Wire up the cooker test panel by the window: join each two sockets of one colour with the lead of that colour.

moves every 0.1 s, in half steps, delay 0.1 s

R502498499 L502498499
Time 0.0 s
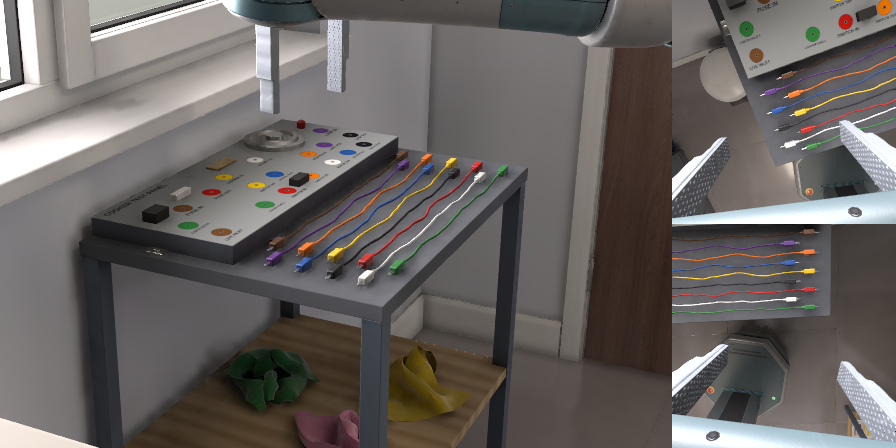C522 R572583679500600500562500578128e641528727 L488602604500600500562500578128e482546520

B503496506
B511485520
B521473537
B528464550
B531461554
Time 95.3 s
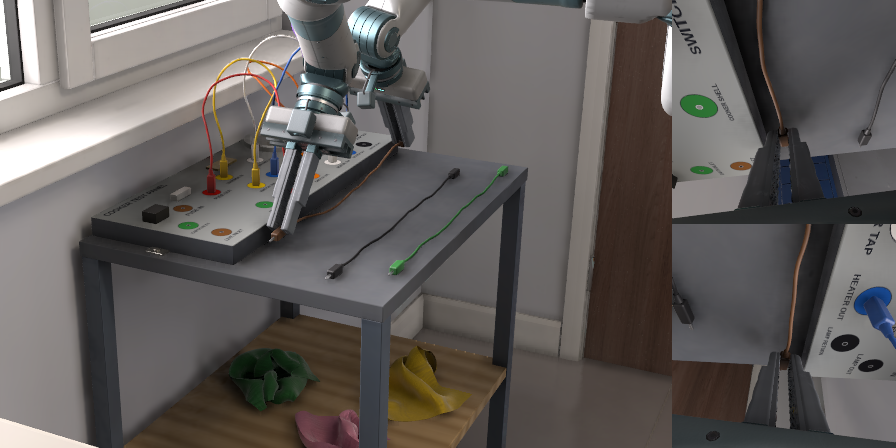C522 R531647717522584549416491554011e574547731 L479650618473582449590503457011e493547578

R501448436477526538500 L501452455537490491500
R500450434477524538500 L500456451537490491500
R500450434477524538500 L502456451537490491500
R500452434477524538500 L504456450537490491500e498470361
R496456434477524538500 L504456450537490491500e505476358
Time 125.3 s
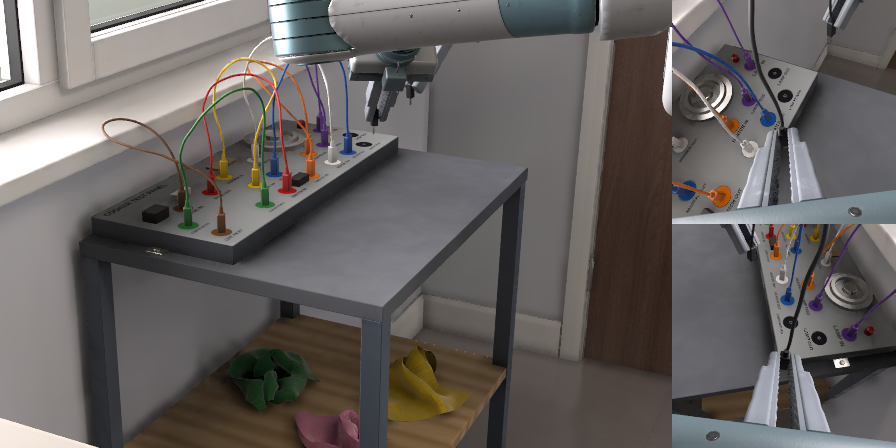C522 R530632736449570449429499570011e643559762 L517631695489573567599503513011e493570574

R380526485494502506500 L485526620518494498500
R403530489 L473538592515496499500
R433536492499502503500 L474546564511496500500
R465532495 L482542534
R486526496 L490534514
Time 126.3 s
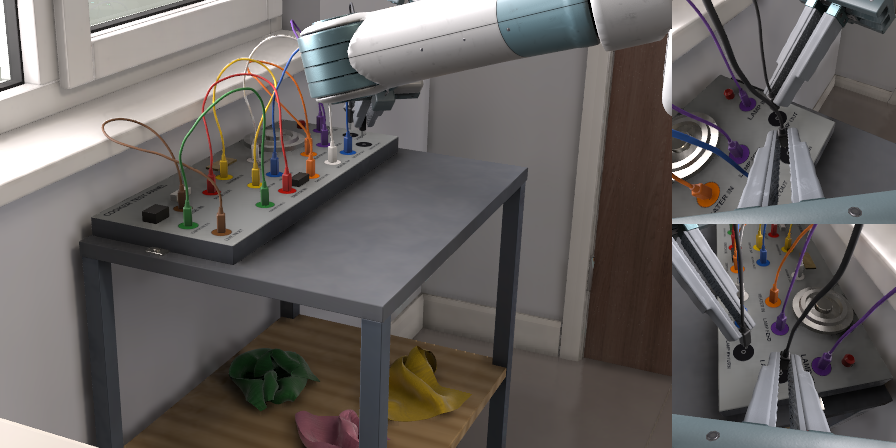C522 R509642733447566447430500571011e625569758 L513641718487566574598500518011e501583586

hold
hold
R501496497 L501498496
R501496496
hold
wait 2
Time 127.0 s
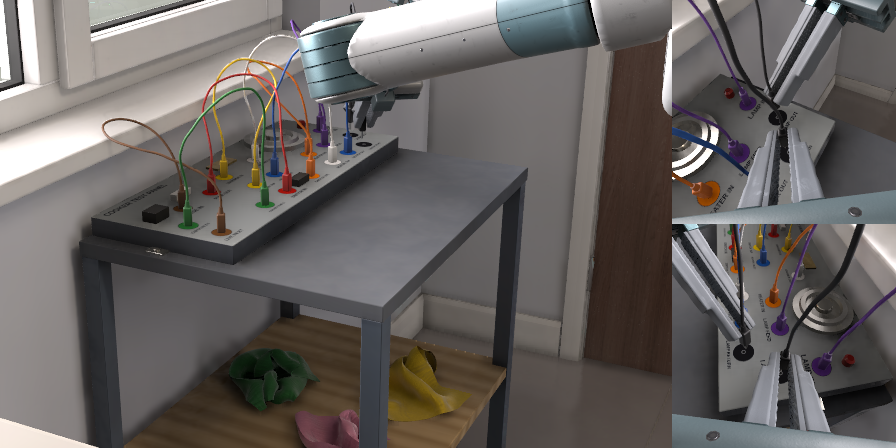C522 R509642733447566447430500571011e625569758 L513641718487566574598500518011e501583586

R501500496 L505500496
R501504496 L508504493
R501508496 L508508493
R501508496 L504508494
R501510496 L501510497
R501512497 L501512497
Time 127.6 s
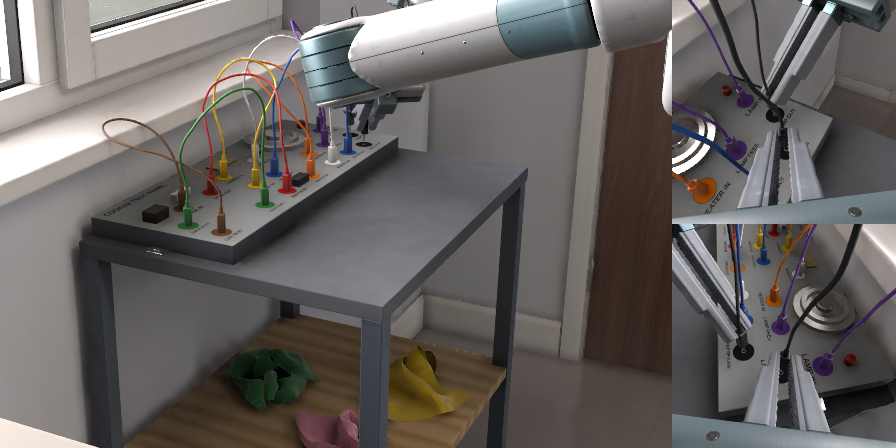C522 R509644733447566447430500571011e624570757 L514643717487566574598500518011e501585586

R501518497e490510495 L501520497
R501524497e487514494 L501526497e506512504
R501536497e487518492 L501534497
R501542496500500500500e484528491 L501540497
R501536496e487522492 L501536497
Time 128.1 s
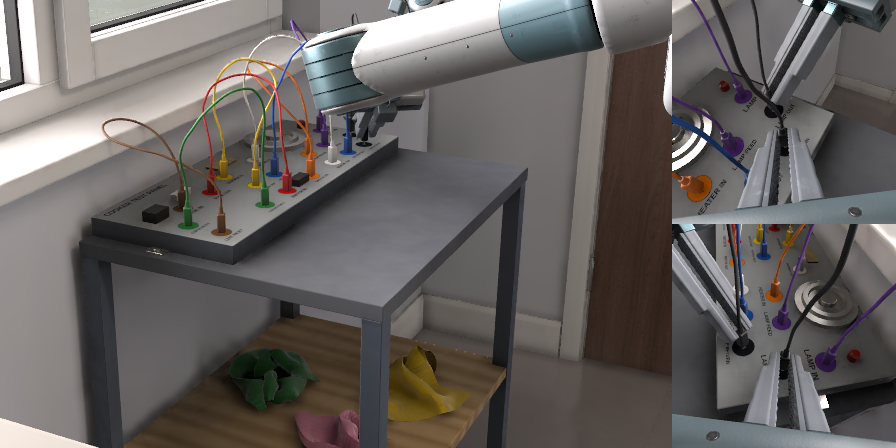C522 R509647733446565447430500571011e623572757 L514646717486564575598501518011e502587586

R501532496 L501530497
R501510496 L501510497
R501496496 L501496497
R501494496 L501494497
R501492496
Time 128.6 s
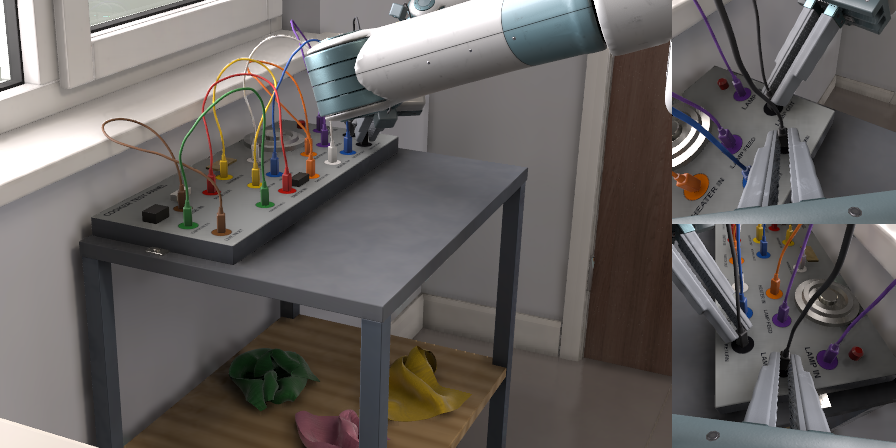C522 R509648733446565447430500571011e624572757 L514647717487565575598500518011e502587586

hold
hold
hold
hold
hold
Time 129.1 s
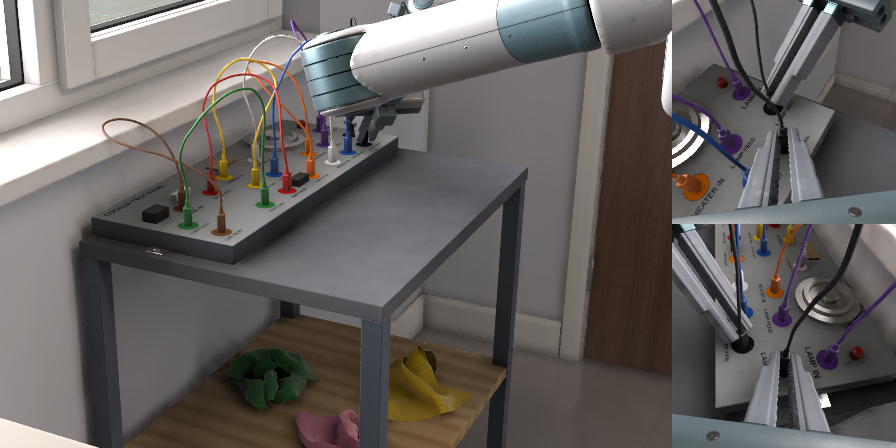C522 R509648733447566447430500571011e624571757 L514647717487566574598500518011e502587586

hold
R501494497500500500510 L501494497500500500510
R501494497500500500505 L501494497500500500505
R501494497
hold
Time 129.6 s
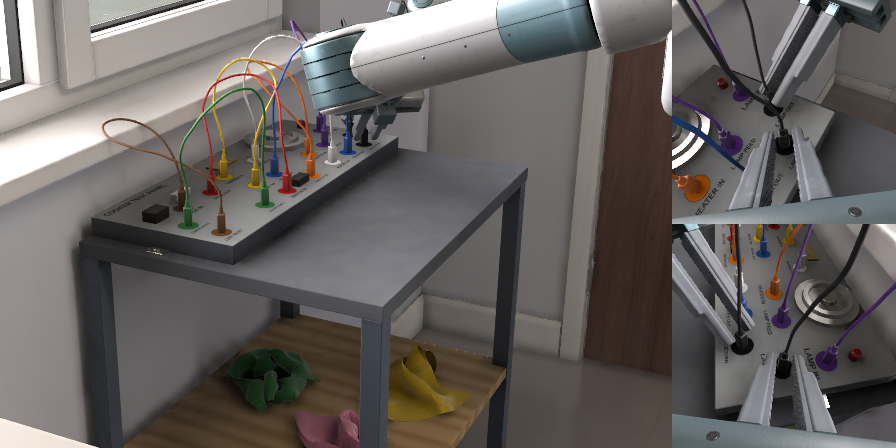C522 R509647733446566447430500571016e623571757 L514647717487566574598500517016e502586586

R501498497 L501492491
R504494501 L504478482
R510486503 L515456463
R513478508 L532436446
R520472510 L539430429500502500503
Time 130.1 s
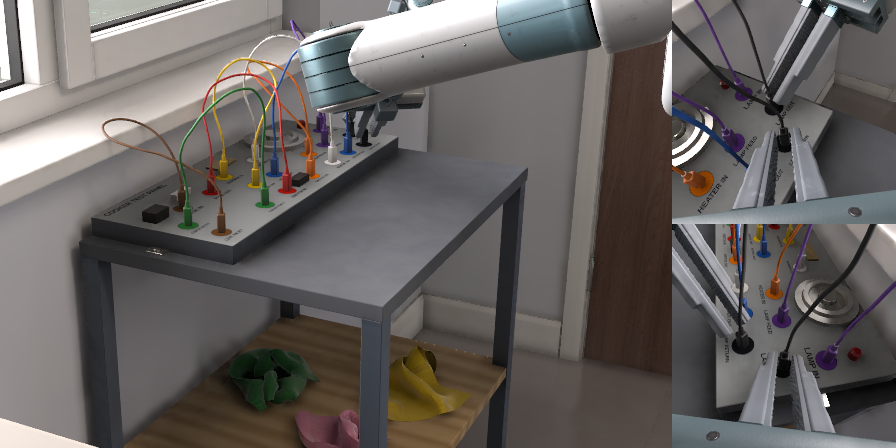C522 R509646733447566447430500571016e625570757 L515643714487566574598500518016e500584582

R528466513 L533438414500504500500e470464438
R537464510 L514454400498506501507
R544466506 L489470385496510499500
R551470499 L471480375494512500505
R557472493e555478511 L462486367494512500500
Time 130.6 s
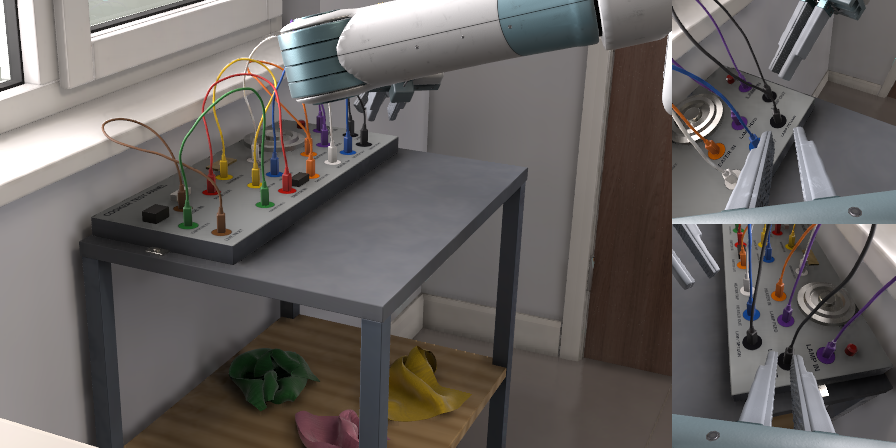C522 R516640736447566447430500571016e633566760 L518632695489567574599500514029e493577564

R561474487e558482509 L459488366494512500505
R565478486e556482508 L459490364494512500500
R567480485e555486506 L457486367493512498505
R564478484e553484505 L459488366491512499500
R562476483502498499509e550480504 L458488368491512499505
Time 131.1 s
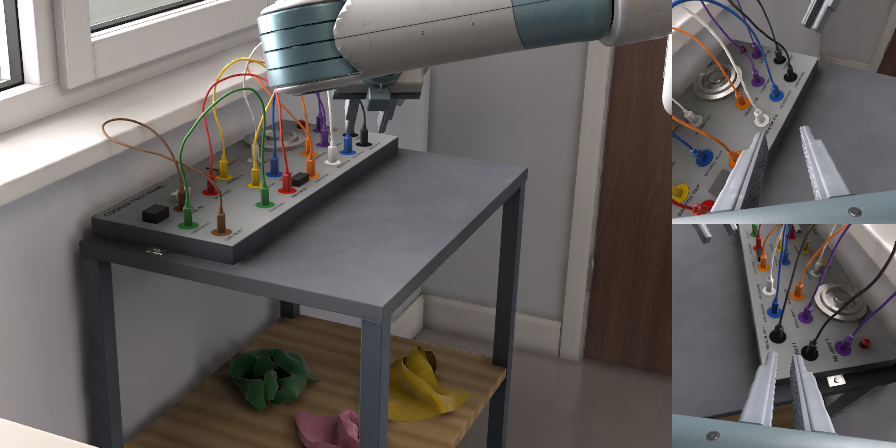C522 R528636734446566447430500571016e646562761 L510630668495570571600501506039e490566537

R560476479505498496500 L460488368494512500500
R557474476506496494513 L458488368494512500505e521428385
R554472473509496490500 L459488366494512500500
R551470470511496490513 L458488368494512500504
R551470470511496490500 L458488368493512498500
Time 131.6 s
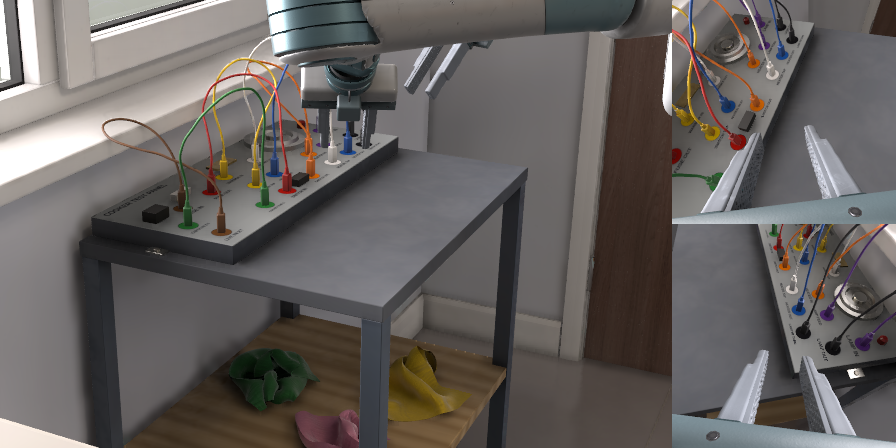C522 R540631729450570449429499570049e656557762 L501628641501573568600501497053e495552511

R545472471511496490510 L459488370492512501505
R540476475509496490500 L461488370492512501500
R529480481507496491500 L466490385494512500500
R523486486 L475492409496510499500e538496434
L483494440
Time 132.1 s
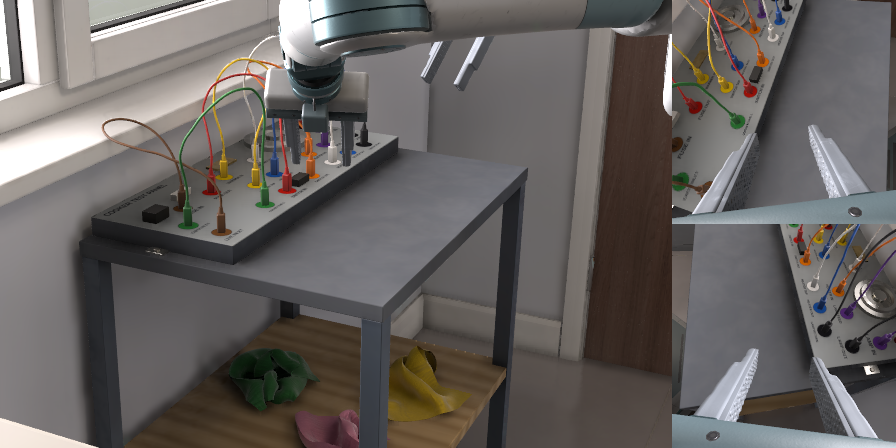C522 R548626725456577454427499568061e661553761 L492626615506576564599501489058e505548491

R507496495 L493496468
L500500487498502501503
hold
hold
hold
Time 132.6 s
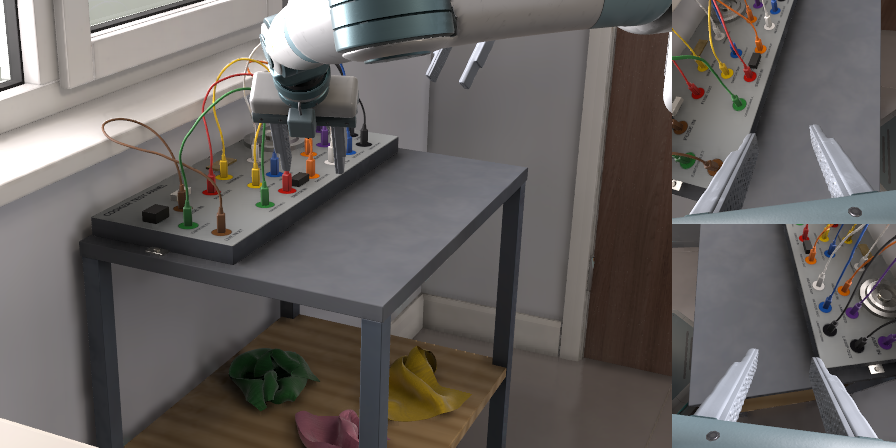C522 R549625724457577454427500568061e661552761 L491625609508577563599501487061e506548488

hold
R501498497
hold
hold
hold
hold
hold
L500498500
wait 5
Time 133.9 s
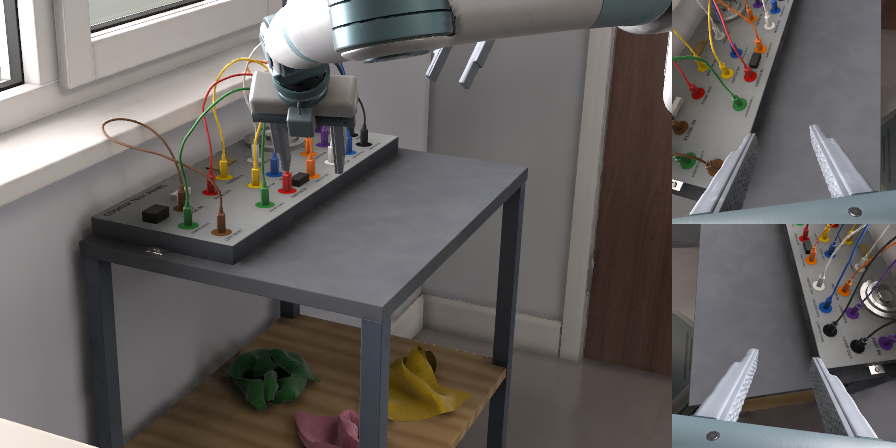C522 R549625724457577454427500568061e661552761 L490625610508577563599501487061e506548488

hold
hold
hold
hold
hold
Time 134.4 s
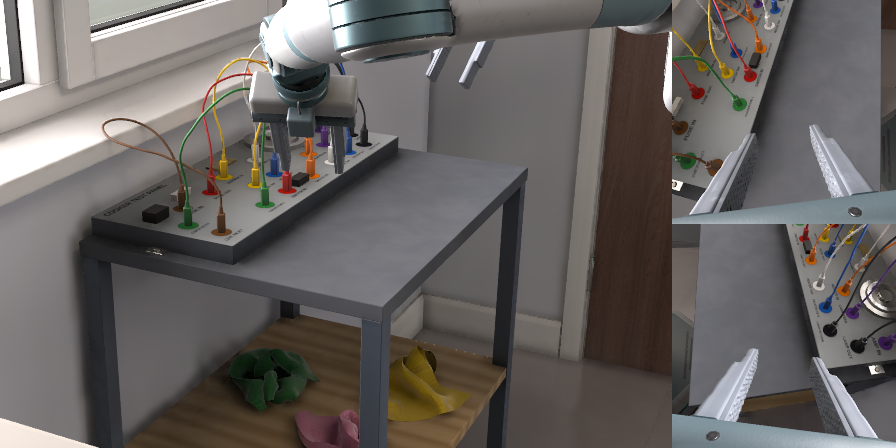C522 R549625724457577454427500568061e661552761 L490625610508577563599501487061e506548488

done
